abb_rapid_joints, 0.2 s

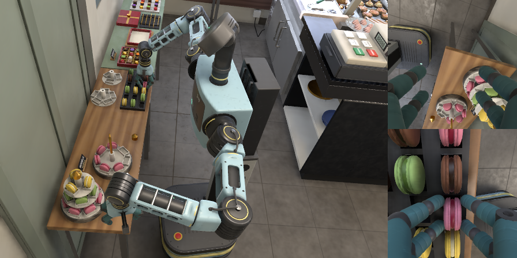R joints 52 106 -88 110 -92 54 15, 280 -514 33, 0 0 -100, -98 18 0, 19, tips 19 -17 131, 19 18 131, -19 18 132, -19 -18 131. L joints 108 86 -99 108 -76 92 30, 411 372 241, 2 -20 -98, 99 11 0, 63, tips 19 40 131, 19 -40 131, -19 -40 131, -19 40 131. Torso joints 692. Base. Camera 378 896 1203, -19 -66 -73, -98 16 11
T_ROB_R: MoveAbsJ [51.8,106.4,-87.5,110.4,-91.9,54.2,15.0], vmax, fine, tool0;
T_ROB_R: g_MoveTo 18.7;
T_ROB_R: Set_thumb [18.5,-17.1,131.2];
T_ROB_R: Set_index [18.6,17.8,131.4];
T_ROB_R: Set_middle [-18.6,17.6,131.6];
T_ROB_R: Set_ring [-18.6,-17.7,131.1];
T_ROB_L: MoveAbsJ [108.2,86.0,-98.8,108.5,-75.5,92.4,30.1], vmax, fine, tool0;
T_ROB_L: g_MoveTo 63.4;
T_ROB_L: Set_thumb [18.5,39.8,131.0];
T_ROB_L: Set_index [18.6,-39.8,131.5];
T_ROB_L: Set_middle [-18.6,-39.8,131.5];
T_ROB_L: Set_ring [-18.6,39.6,131.3];
Set_torso [691.9];
Set_base [0.0,0.0,0.0];

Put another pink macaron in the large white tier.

T_ROB_R: MoveAbsJ [51.9,106.7,-87.3,110.6,-91.8,54.5,14.9], vmax, fine, tool0;
T_ROB_R: g_MoveTo 2.8;
T_ROB_R: Set_thumb [18.5,-16.1,130.2];
T_ROB_R: Set_index [18.6,15.2,131.2];
T_ROB_R: Set_middle [-18.6,15.6,130.6];
T_ROB_R: Set_ring [-18.6,-16.7,130.1];
T_ROB_L: Set_thumb [18.5,39.7,131.4];
T_ROB_L: Set_index [18.6,-40.2,131.5];
T_ROB_L: Set_middle [-18.6,-40.2,131.5];
T_ROB_L: Set_ring [-18.6,40.0,131.4];
Set_base [0.0,0.1,0.0];
